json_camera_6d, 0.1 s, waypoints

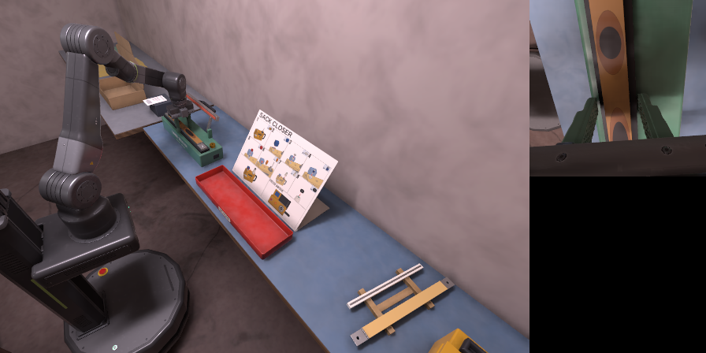R -390 -237 1247, -4 74 67, 78 -40 49, 46. Base. Camera 787, 4 -74 -68
{"arm": {"position": [-0.390, -0.237, 1.247], "rotation": [-0.629, -0.544, 0.555, 0.776, -0.401, 0.487], "gripper": 0.046}, "base": [0.000, 0.000, 0.000]}

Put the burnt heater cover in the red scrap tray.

{"arm": {"position": [-0.390, -0.235, 1.250], "rotation": [-0.629, -0.546, 0.553, 0.776, -0.400, 0.488], "gripper": 0.046}, "base": [-0.001, 0.000, 0.000]}
